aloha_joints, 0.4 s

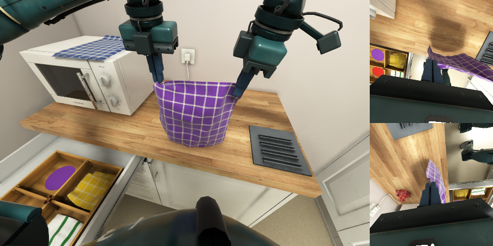R joints 142 28 -117 102 -50 72 -22, 424 -73 422, 16 15 -97, -98 12 -15, 2. L joints 116 34 -85 96 -74 102 -121, 454 133 429, 15 -1 -99, -9 -100 -1, 2. Torso joints 409. Base. Head 8 42. Camera 112 12 583, 73 10 -67, 14 -99 0
[2.022, 0.598, -1.488, 1.671, -1.288, 1.788, -2.114, 0.01, 2.481, 0.488, -2.045, 1.783, -0.873, 1.257, -0.392, 0.02, 0.409, 0.000, 0.000, 0.000, 0.141, 0.735]

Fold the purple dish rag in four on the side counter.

[1.977, 0.514, -1.512, 1.482, -1.444, 1.695, -2.245, 0.00, 2.396, 0.440, -2.074, 1.618, -0.998, 1.215, -0.489, 0.00, 0.409, 0.000, 0.000, 0.000, 0.144, 0.733]
